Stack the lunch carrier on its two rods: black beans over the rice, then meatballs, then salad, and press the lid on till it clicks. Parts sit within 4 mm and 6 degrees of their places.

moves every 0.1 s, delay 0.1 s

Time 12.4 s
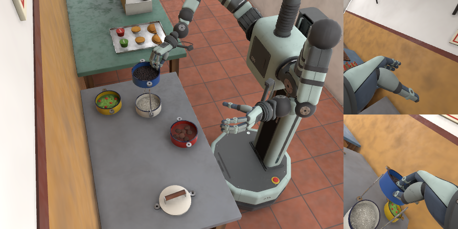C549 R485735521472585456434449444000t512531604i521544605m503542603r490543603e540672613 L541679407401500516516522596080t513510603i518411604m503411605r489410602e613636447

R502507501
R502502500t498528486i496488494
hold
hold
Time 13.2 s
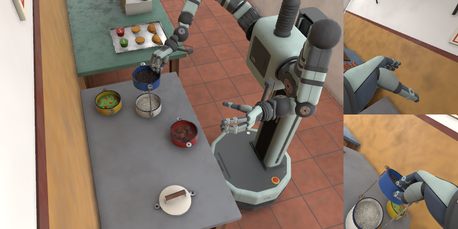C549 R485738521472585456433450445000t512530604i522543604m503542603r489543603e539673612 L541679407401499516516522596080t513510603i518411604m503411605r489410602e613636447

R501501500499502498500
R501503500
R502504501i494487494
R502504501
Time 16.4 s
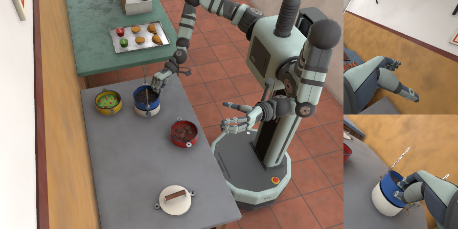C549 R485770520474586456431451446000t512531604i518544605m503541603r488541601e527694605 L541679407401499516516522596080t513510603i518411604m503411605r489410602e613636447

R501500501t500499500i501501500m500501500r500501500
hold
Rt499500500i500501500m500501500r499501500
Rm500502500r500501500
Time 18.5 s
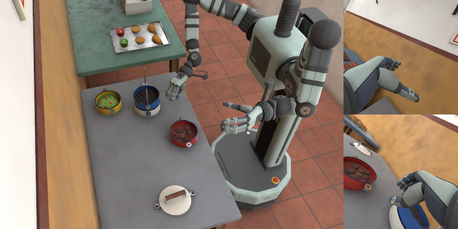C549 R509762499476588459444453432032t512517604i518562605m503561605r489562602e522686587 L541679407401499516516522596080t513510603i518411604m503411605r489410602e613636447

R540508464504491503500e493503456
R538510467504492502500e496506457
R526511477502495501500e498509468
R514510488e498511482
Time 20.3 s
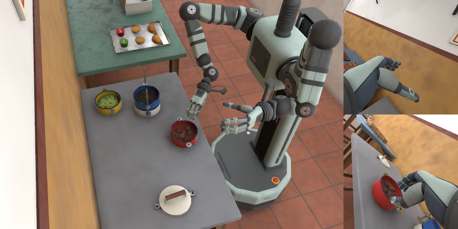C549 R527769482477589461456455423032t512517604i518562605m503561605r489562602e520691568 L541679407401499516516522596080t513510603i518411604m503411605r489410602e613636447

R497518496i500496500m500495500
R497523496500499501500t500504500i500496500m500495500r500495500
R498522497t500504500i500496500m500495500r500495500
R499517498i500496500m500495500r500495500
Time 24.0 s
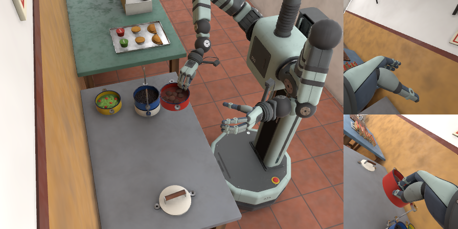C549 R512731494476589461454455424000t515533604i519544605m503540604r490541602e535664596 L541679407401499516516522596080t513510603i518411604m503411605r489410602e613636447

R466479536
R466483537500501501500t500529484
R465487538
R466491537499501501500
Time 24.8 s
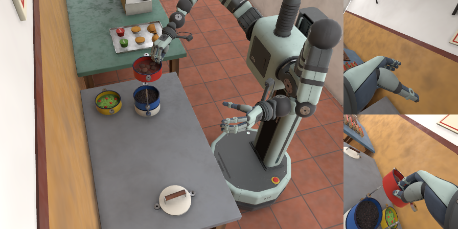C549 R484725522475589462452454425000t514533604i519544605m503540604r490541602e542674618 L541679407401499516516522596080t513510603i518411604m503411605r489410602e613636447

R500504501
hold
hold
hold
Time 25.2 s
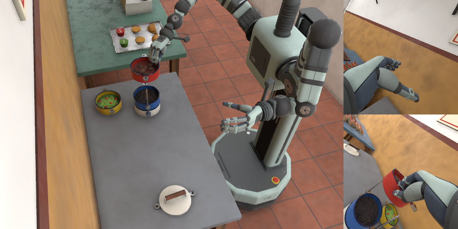C549 R483727523475589462452454425000t514533604i519544605m503540604r490541602e542675618 L541679407401499516516522596080t513510603i518411604m503411605r489410602e613636448

Rt499529484
hold
hold
R502498499
hold
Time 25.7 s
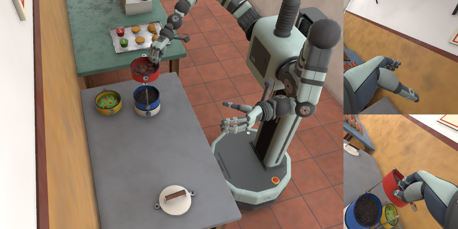C549 R483727522475589462452454425000t514533604i519544605m503540604r490541602e542675618 L541679407401499516516522596080t513510603i518411604m503411605r489410602e613636448

hold
hold
R500501501
R500506502499499500500
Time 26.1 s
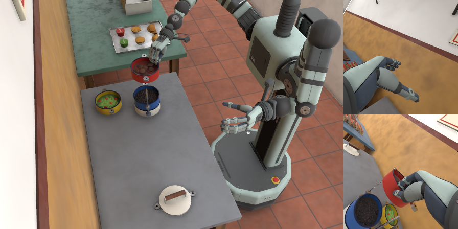C549 R483727522475589462452454425000t514533604i519544605m503540604r490541602e542675618 L541679407401499516516522596080t513510603i518411604m503411605r489410602e613636448

R499513502
R498517502499499500500
R499518502500499500500
R501515501
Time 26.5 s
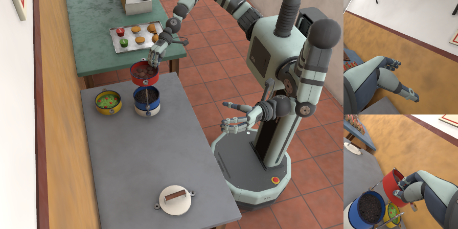C549 R482734523477589461452455425000t514533604i519544605m503540604r490541602e540679618 L541679407401499516516522596080t513510603i518411604m503411605r489410602e613636448

R501509500
R501504500
hold
R502499501
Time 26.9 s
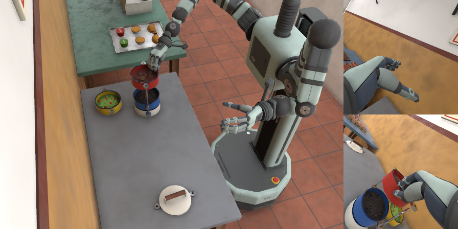C549 R482738523477589461452455424000t514533604i519544605m503540604r490541602e539680617 L541679407401499516516522596080t513510603i518411604m503411605r489410602e613636448

hold
hold
R501498500
R501499500t498529484i498482491
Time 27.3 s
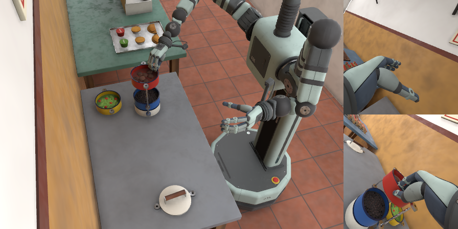C549 R482738523477589461452455425000t514533604i519544605m503540604r490541602e539680618 L541679407401499516516522596080t513510603i518411604m503411605r489410602e613636448

R502501500
R502503500
R502504500499499500500
R501504500
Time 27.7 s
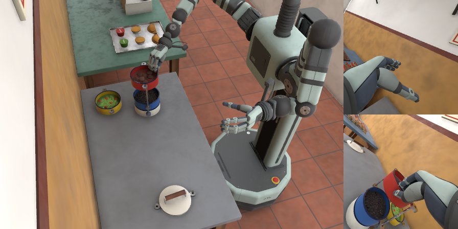C549 R483740523477589461453455424000t513534604i516545605m502540604r490540602e538681617 L541679407401499516516522596080t513510603i518411604m503411605r489410602e613636448

R501504501
R501504501
R501504501
R501504500
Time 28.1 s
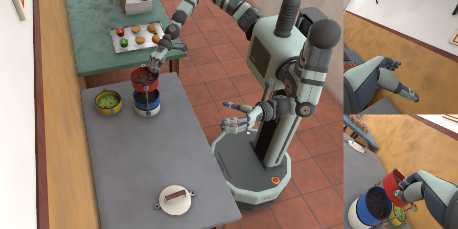C549 R483742523477589461453455424000t513534604i516544605m502540604r490541602e538682617 L541679407401499516516522596080t513510603i518411604m503411605r489410602e613636448

R501503500
hold
hold
hold
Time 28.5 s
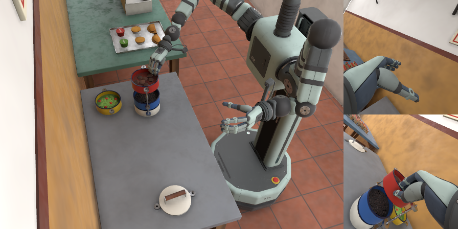C549 R483743523478589461453455424000t513534604i516544605m502540604r490541602e537682617 L541679407401499516516522596080t513510603i518411604m503411605r489410602e613636448

R501503501
R501509501
R501518501500500501500
R501523500
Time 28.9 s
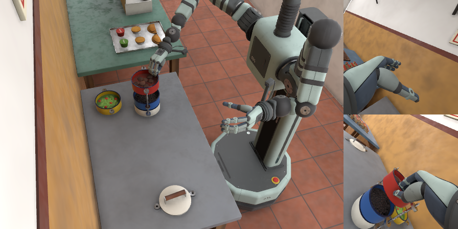C549 R483748523477589461453455424000t513534604i516544605m502540604r490541602e536684616 L541679407401499516516522596080t513510603i518411604m503411605r489410602e613636448

R501523500
R501518500500500501500
R501513501
R501509501
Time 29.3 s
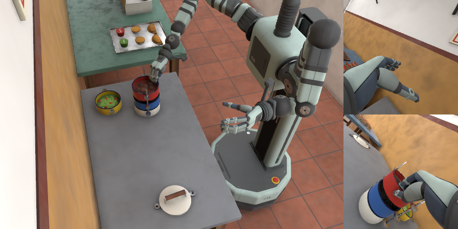C549 R483756523477589461453455424000t513534604i516544605m502540604r490541602e533688614 L541679407401500516516522596080t513510603i518411604m503411605r489410602e613636448

R501506500
R501503500
hold
hold
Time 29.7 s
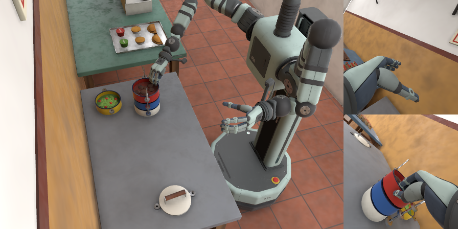C549 R483759523477589461453455424000t513533604i516544605m502540604r490541602e533689614 L541679407401499516516522596080t513510603i518411604m503411605r489410602e613636448

hold
R501500500500500500500t499515493i500490496m501496498r500497498
Rt501500500i500499500m500499500r500499500
Rt500499500i500501500m500501500r500501500
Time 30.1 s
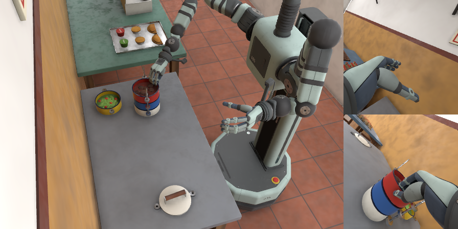C549 R483759523477590462453455424000t513532604i516545605m502540605r489541602e532689613 L541679407401499516516522596080t513510603i518411604m503411605r489410602e613636448

hold
Rt499500499i500501499m500501499r500501500
Ri500501500m500502500r500502500
Rt499496500i500505500m500506500r500503499
Rt500491500i501509500m500512500r500511500
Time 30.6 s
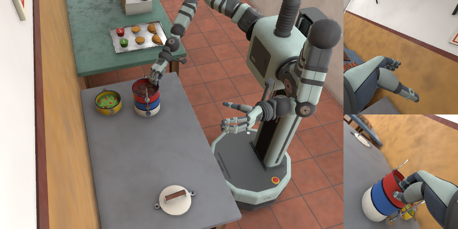C549 R483759523477589461453455424003t513530603i516547605m502544605r490544602e532689614 L541679407401499516516522596080t513510603i518411604m503411605r489410602e613636447

Rt500487500i501511500m500514500r500514500
Rt500488501i501512501m501514501r500515501
Rt500493501i501508501r500511500
Rr500506500
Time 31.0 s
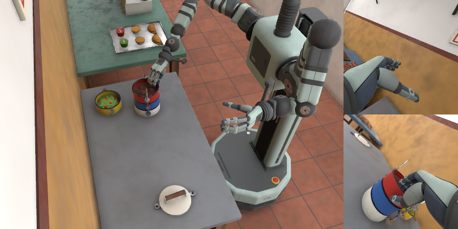C549 R483759523477589461453455424030t512517604i517561606m503559605r490560602e532689614 L541679407401499516516522596080t513510603i518411604m503411605r489410602e613636447

Rm500502500
R501498500m500501500
R501492500t500501500
R501484500
R499469500e508488506
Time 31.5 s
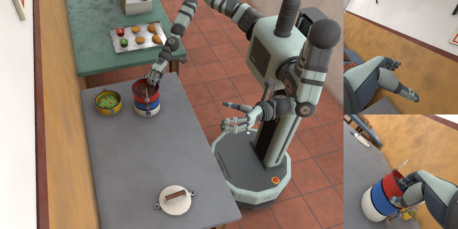C549 R483757523477589461453455424032t512517605i518562606m503561605r490562602e533687614 L541679407401499516516522596080t513510603i518411604m503411605r489410602e613636447

R495456498499501501500
R482457492
R469467486499501501500
R457483483
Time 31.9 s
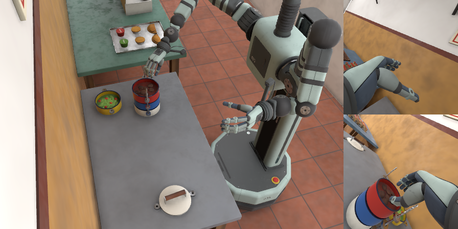C549 R477741521476589461453454425032t513517605i518562606m503561605r490562602e534681612 L542679407401499516516522596080t513510603i518411604m503411605r489410602e613636448

R451498485499501501500
R449505495
R451506508498501502500
R455508522
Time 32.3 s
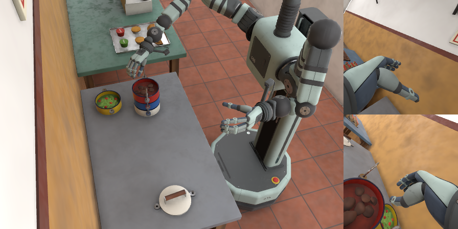C549 R455740516475588460453453426032t513517605i518562606m503561605r490562602e526685599 L541679407401500516516522596080t513510603i518411604m503411605r489410602e613636448

R460513530498501501500
R467526528499501501500
R475539522499501502500
R485547514499501502500
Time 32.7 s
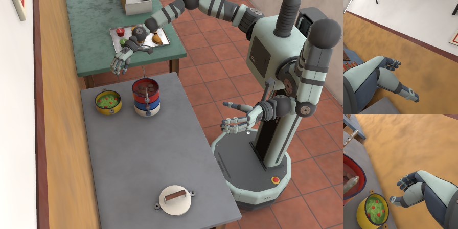C549 R439749527473587458453451427032t513517605i518562606m503561605r490562602e522698594 L541679407401499516516522596080t513510603i518411604m503411605r489410602e613636448

R493547508499502501500
R498535504499501501500
R500521502
R501509501
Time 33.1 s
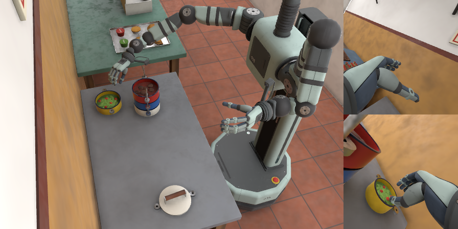C549 R436766530472586457453449428032t513517605i518562606m503561605r490562602e520711590 L541679407401500516516522596080t513510603i518411604m503411605r489410602e613636448

hold
hold
hold
R501504497t500504500i500495500m500496500r500496500
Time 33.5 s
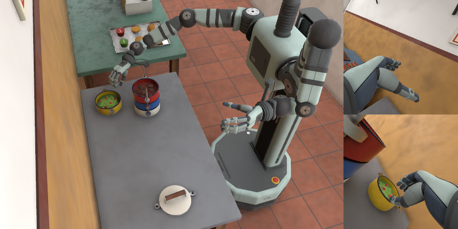C549 R436768530471586457453448429032t513517605i518562606m503561605r490562602e520712590 L541679407401499516516522596080t513510603i518411604m503411605r489410602e613636448

R501510495t500506500i500493500m500495500r500495500
R500519492i500493500m500495500r500495500
R500525492500499500500t500505500i500493500m500495500r500495500
R500525493t500504500i500493500m500495500r500495500
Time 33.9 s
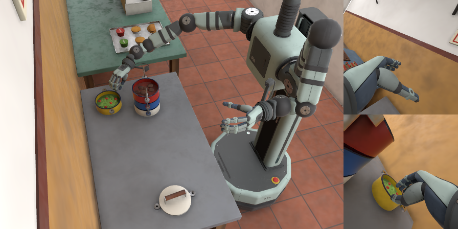C549 R435776527472586457453449428019t513523605i518554606m503556605r490556602e521720584 L541679407401499516516522596080t513510603i518411604m503411605r489410602e613636448

R500519496500500500500t500504500i500493500m500495500r500495500
R501512499t500505500i500493500m500495500r500495500
R502506500t500505500i500493500m500495500r500495500
R502502500t500505500i500493499m500495500r500495500
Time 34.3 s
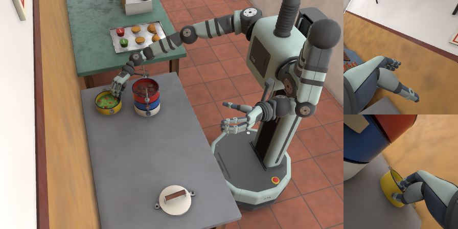C549 R435782526472586457453448428008t513528605i518548607m503550605r490550602e522729578 L541679407401499516516522596080t513510603i518411604m503411605r489410602e613636448

Rt500500499i500497499m500494500r500495500
Rt500500499m500494499r500495500
Rt500508498i499492498m500499499r500494500
Rt502521493i499485495m501497498r500493500
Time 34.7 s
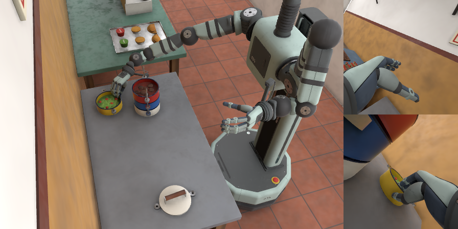C549 R435782526472586457453449428005t513528604i518547606m503544605r489545603e522729577 L541679407401499516516522596080t513510603i518411604m503411605r489410602e613636448

Rt504531486i498479491m501495496r501492498
Rt504534482i497476488m501493496
Rt504534482i497481491r502492496
Rt502527488i498487494m500497499r501494497
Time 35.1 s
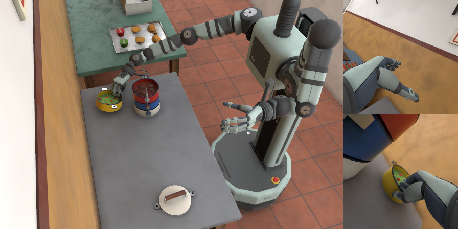C549 R435783526472586457453449428000t514531604i518542605m504541603r489542603e522729577 L541679407401499516516522596080t513510603i518411604m503411605r489410602e613636448

Rt502524490i498488495m499498500
Rt501524489r501496498
Rr501495498
hold
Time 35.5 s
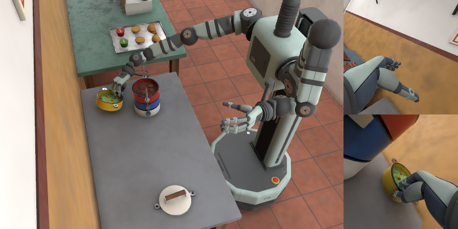C549 R435783526472586457453449428000t514529605i522540605m503541603r490542603e522729577 L541679407401499516516522596080t513510603i518411604m503411605r489410602e613636448

hold
R503497501
hold
hold
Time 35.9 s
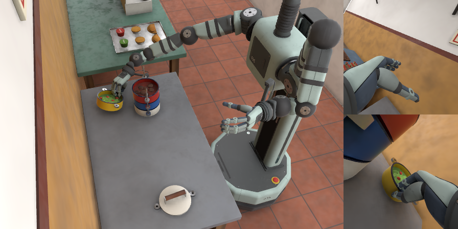C549 R435783526472586457453449428000t514529605i522540605m503541603r489542603e522728578 L541679407401499516516522596080t513510603i518411604m503411605r489410602e613636448

Rt501527488r501493496
hold
hold
R502493500
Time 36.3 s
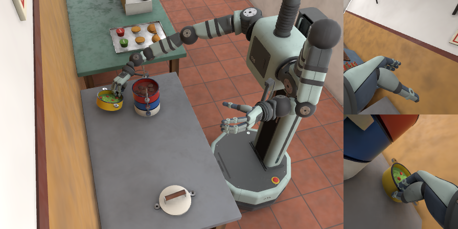C549 R435783526472586457453449428000t514529605i522540605m503540603r489541603e522728578 L541679407401499516516522596080t513510603i518411604m503411605r489410602e613636448

R502486500
R503472501500501500500
R505460502500502500500
R508451507500503499500t501531485i494488493m501498498r502493496e499449531
